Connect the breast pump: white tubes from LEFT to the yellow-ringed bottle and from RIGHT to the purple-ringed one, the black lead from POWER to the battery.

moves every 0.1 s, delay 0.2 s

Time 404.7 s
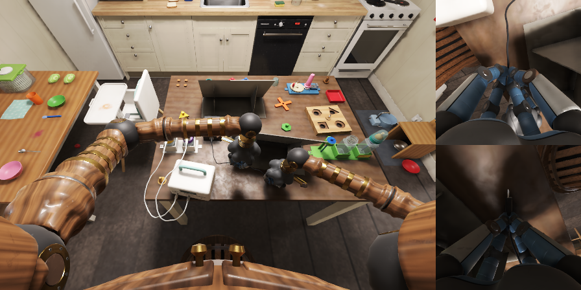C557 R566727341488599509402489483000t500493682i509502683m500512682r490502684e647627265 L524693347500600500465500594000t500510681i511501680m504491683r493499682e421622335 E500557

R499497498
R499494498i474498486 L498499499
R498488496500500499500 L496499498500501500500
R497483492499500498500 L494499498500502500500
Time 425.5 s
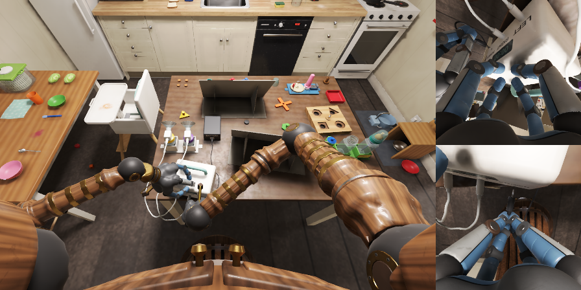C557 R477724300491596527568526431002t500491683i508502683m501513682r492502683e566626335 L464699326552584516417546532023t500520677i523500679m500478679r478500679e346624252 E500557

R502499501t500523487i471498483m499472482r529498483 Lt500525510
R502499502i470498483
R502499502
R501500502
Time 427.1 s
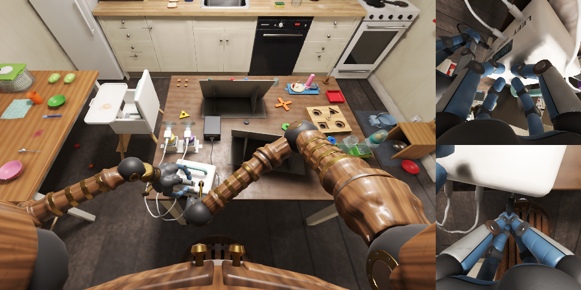C557 R477724303491596527568526431001t500492683i508502683m500513682r492503683e567624336 L464699326552584516417546532023t500520677i522500678m500478679r478500679e346624252 E500557

R503499506
R503500507
R503500508
R503499509t500533479r546497467
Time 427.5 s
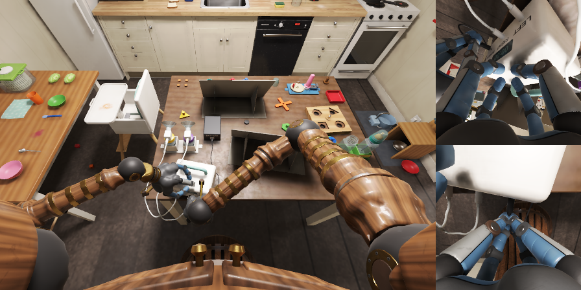C557 R478724304491596527568526431001t500493682i507502682m500513682r492503683e568623337 L464699326552584516417546532023t500520677i522500678m500478679r478500679e346624252 E500557

hold
R503500510
hold
Lt500525509
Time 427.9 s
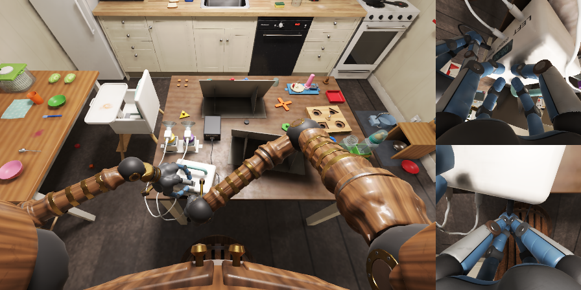C557 R478724305491596526568525431001t500493682i507502682m500514682r492503683e569623338 L464699326552584516417546532023t500520677i522500678m500478679r478500679e346624253 E500557

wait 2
R502500510
R502500511
hold
R502501511
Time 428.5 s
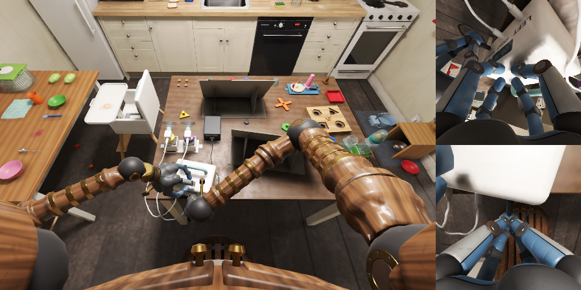C557 R478724305491596526568525431001t500494682i506503682m500514682r492504683e569622338 L464699327552584516417546532023t500520677i522500678m500478679r478500679e346624253 E500557

hold
R502501511
hold
R502500509
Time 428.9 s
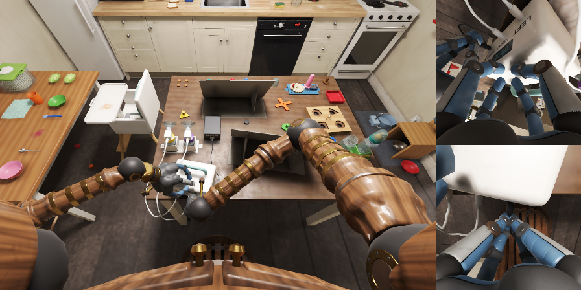C557 R478724306491596527568525431001t500493682i506502682m500514682r492503683e569622338 L464699327552584516417546532023t500520677i522500678m500478679r478500679e346624253 E500557

hold
R503500510
hold
hold
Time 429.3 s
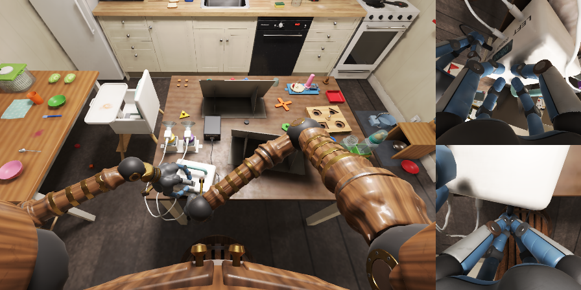C557 R478724306491596526568525431001t500494682i506503682m500514682r492504683e569622338 L464699327552584516417546532023t500520677i522500678m500478679r478500679e346624253 E500557

R502501508
R502501506
R502500505
R502500505
hold
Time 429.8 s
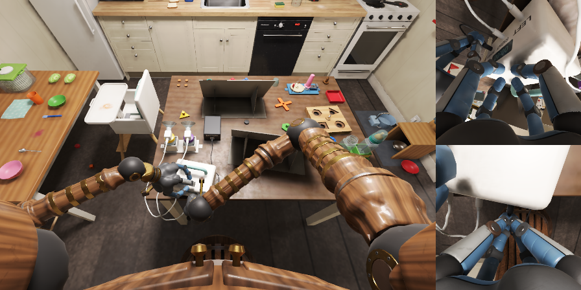C557 R478724306491596527568526431001t500493682i507503682m500514682r492503683e569622338 L464699326552584516417546532023t500520677i522500678m500478679r478500679e346624253 E500557

R502500505
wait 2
R501500502
R501500499
R501500499
R501500498
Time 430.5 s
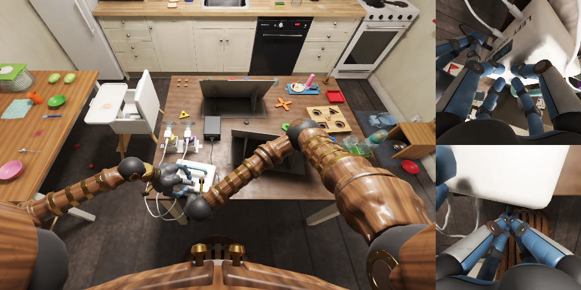C557 R478724306491596527568526431001t500493682i507503682m500514682r492503683e568623337 L464699326552584516417546532022t500520677i522500678m500478679r478500679e346624253 E500557

hold
Rt500532480i458497471m500459470r542497471
Rt500525486i467497480m500467479r534497480
Rt500519490i476497487m500475485r525497486 Lt500526509
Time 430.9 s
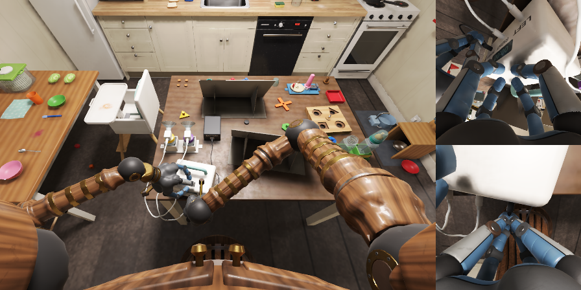C557 R478724305491596527568526431002t500492683i508502683m500514682r492503683e568623337 L464699326552584516417546532022t500520677i522500678m500478679r478500679e346624252 E500557

hold
R500500498t500512493i484498491m500483489r516497491
R500500497t500497496i506498499m500499494r494498499
R500500497t500486497i517498499m500510497r482498499
R500500497t500486497i517499495m500511498r484499496
R500499497t500488497i520499495r488499497
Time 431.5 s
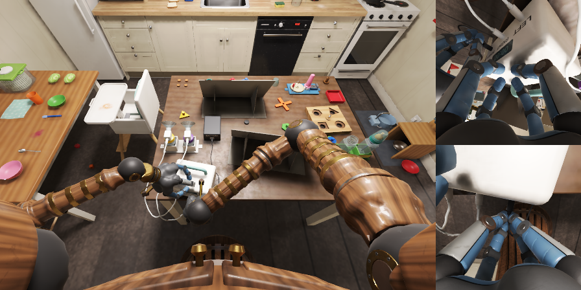C557 R477724304491596527568526431007t500488682i509501683m500514679r489501682e567623336 L464699326552584516417546532023t500520677i522500678m500478679r478500679e346624252 E500557

R501499497t500495498i508500498 Lt500525510
R501499498t500499500i502500501
R501498497
R501495496
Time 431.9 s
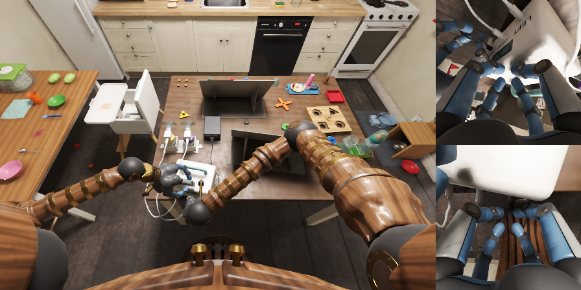C557 R477724303491596527568526431030t500475678i527500678m500524679r476500679e567624336 L464699326552584516417546532023t500520677i522500678m500478679r478500679e346624252 E500557

R501491495
R501487494i499500500
R502484493
R502483493
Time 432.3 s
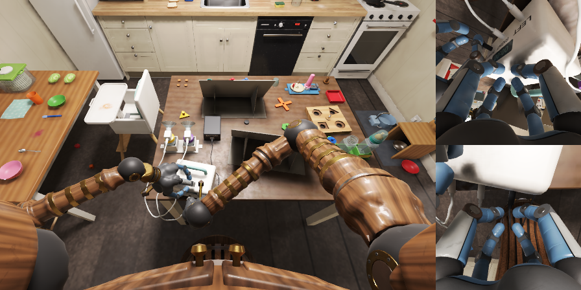C557 R477721301491596527568526431030t500475679i525500679m500525679r475500679e567623337 L464699326552584516417546532023t500520677i522500678m500478679r478500679e346624252 E500557

R502484493
R501490495
hold
hold
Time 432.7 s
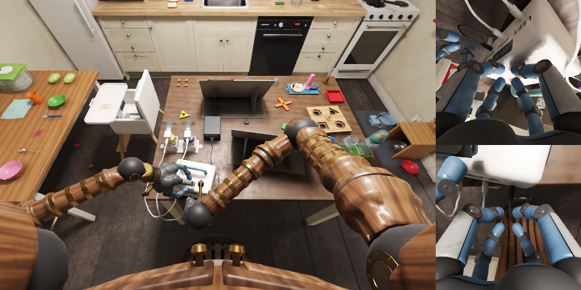C557 R478714299491596527568526431030t500475679i525500679m500525679r475500679e566622338 L464699326552584516417546532023t500520677i522500678m500478679r478500679e346624252 E500557

R502499498t500498500i503500500m500503500r497500500 L502507498t500528510i503500501m500497500r497500500
R503497498t500492500i508500500m500508500r492500500 L502506498t500535509i509500501m500492500r491500500
R506494497t500487499i513500500m500513500r487500500 L501503499t500543506i514500500m500486499r486500500
R509490496500501501500t500488499i512500500m500512500r488500500 L499499499499501501500t500547505i514500500m500485500r485500500
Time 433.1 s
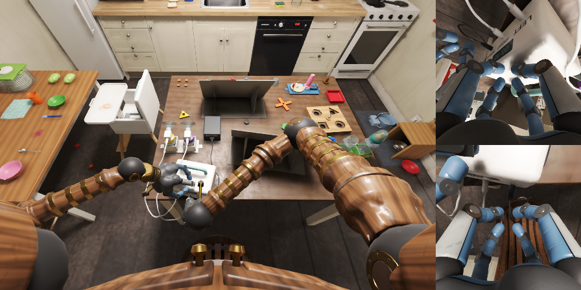C557 R478714298491596527568526431033t500474679i526500679m500526679r474500679e566621338 L464699326552584516417546532025t500521678i524500679m500476679r476500679e346624252 E500557

R514485496499503501500t500493500 L495492501499502503500t500543504
R519481496497505500500 L492487502500503505500t500534504
R523477495496507500500e528495499 L491481503500504507500t500523503
R527473495496508501500 L492475503500505508500t500507501
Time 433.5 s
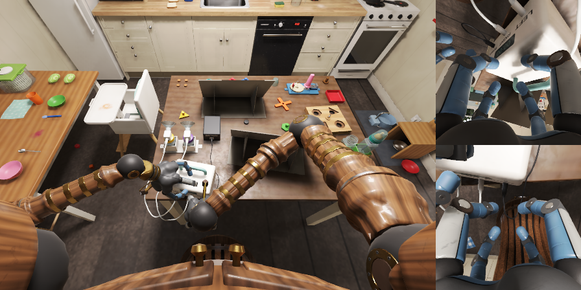C557 R483708297491596526565526429059t500460679i539500679m500539679r461500678e569620338 L464695325550585514417544534071t500552680i538500679m500461679r461500679e345623254 E500557

R530472496496509501500 L492471503501506508500t500482499
R529473498496509500500 L491472502501508508500t500474498
R526475503496509500500 L488476504502510509500t500479497
R523476507496508500500 L484480506503511508500t500489498
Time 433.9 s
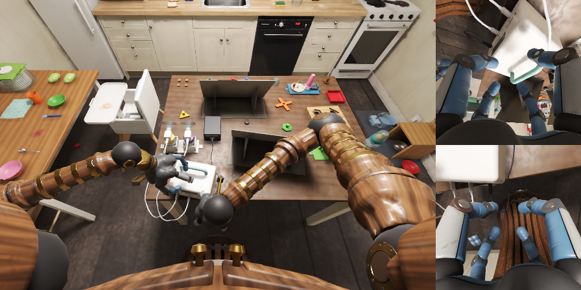C557 R495696295492597521555522420060t500460679i539500679m500540679r461500679e584616337 L459684327541590511415534541076t500556681i539500679m500460679r460500679e343615263 E500557

R521477512496507500500 L481483508503513507500
R520479514497507500500e532484494 L478485509503514508500
R520479516497508499500e531485493 L478486509503515508500
R520479515497507499500 L479486508502515507500
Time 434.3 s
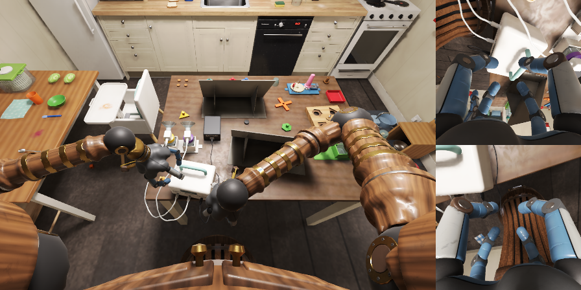C557 R504686299494598516545517412060t500460679i539500679m500540679r461500679e598609336 L450676330532594509421521557060t500540679i539500679m500460679r460500679e338601272 E500557

R520479516497507500500 L479485509502515507500
R519480515497507500500 L479485509502515507500
R519479515497507500500 L478486509502515507500
R519479515497507499500 L478486508502515507500
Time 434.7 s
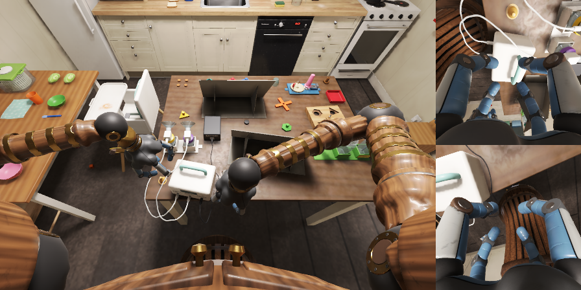C557 R513676306495599512535513407060t500460679i539500679m500540679r461500679e612602333 L440670334523597506435511575060t500540679i539500679m500460679r460500679e336586278 E500557

R519479516497507499500 L478486508501516507500
R519479516497507500500 L478486509500516507500
R520479516497507500500 L479486509500515506500
R520479516497507499500 L479485509500515506500
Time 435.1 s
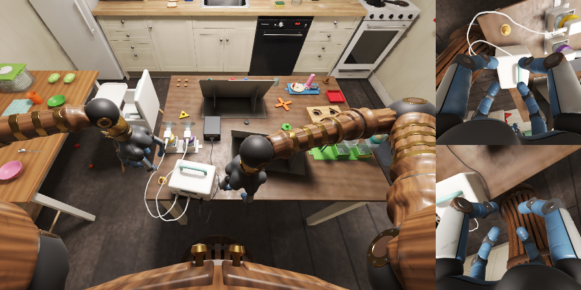C557 R521667313497600508525508403060t500460679i539500679m500540679r461500679e623594329 L429664338514599503454503589060t500540679i539500679m500460679r460500679e334572280 E500557

R519479515497507499500 L478485508500516506500
R519480515498507499500 L478486508500515506500
R517482513498506499500 L481488508499513506500
R514484511498505499500 L484489506499511505500
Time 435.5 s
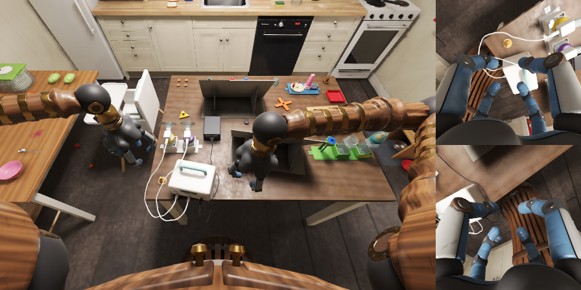C557 R529658321498600503514503401060t500460679i539500679m500540679r461500679e633585323 L419658342506600501477500597060t500540679i539500679m500460679r460500679e334561282 E500557

R511489508498504499500 L489492504500509504500
R507493504499503499500 L493495502500506502500
R503496502
R501499500 L499499499
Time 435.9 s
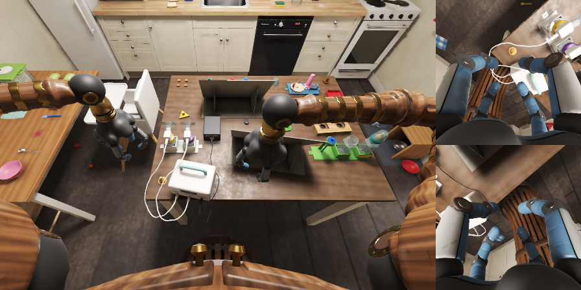C557 R534652325500600500507500400060t500460679i539500679m500540679r461500679e638580319 L412654345499600500493500600060t500540679i539500679m500460679r460500679e335553282 E500557

hold
hold
L501499499
hold
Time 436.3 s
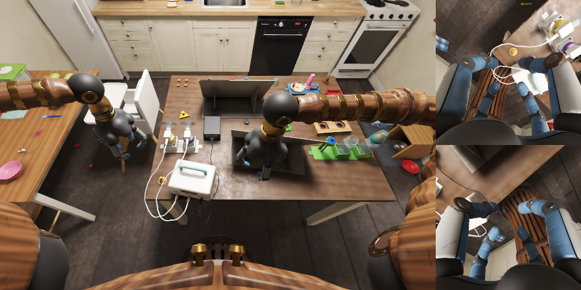C557 R535651326500600500506500400060t500460679i539500679m500540679r461500679e639579319 L412653345499600500494500600060t500540679i539500679m500460679r460500679e335552282 E500557

hold
hold
hold
hold
